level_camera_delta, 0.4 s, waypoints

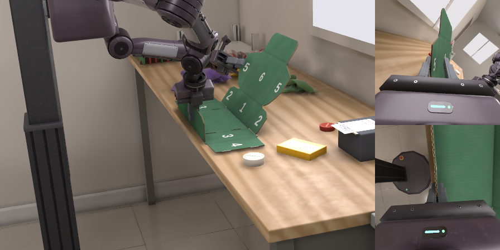R -22 545 1725, -9 93 37, 98 1 22, 3. L 165 447 1964, 63 -4 -78, -66 -55 -51, 30. Base. Camera 585, -2 31 95, 100 7 0

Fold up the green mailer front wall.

R500505499500499500497 L482507537496498507499 B500500500
